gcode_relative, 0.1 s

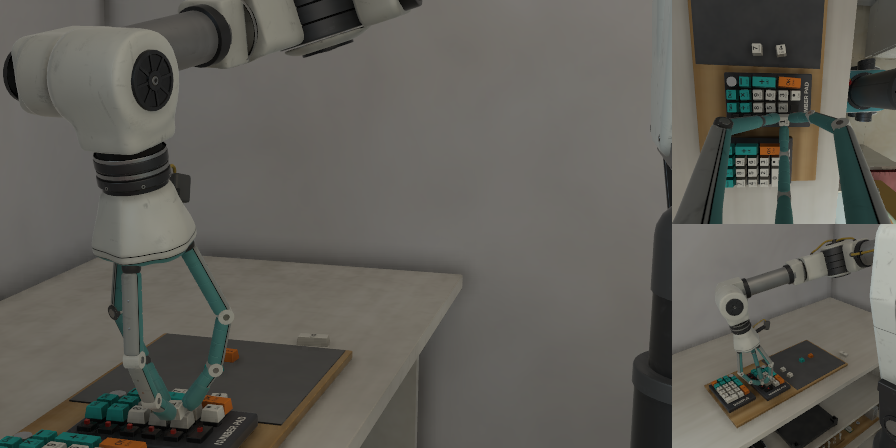R 456 48 62, -6 -19 -98, -85 53 -5, 13, tips 0 -14 199, 12 7 199, -9 6 199. Base. Camera 138 891 399, 20 -96 -20, -98 -20 1

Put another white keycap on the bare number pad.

G91 G1 X0.0 Y-0.4 Z0.0 A0.0 B0.0 C0.0 S0.0
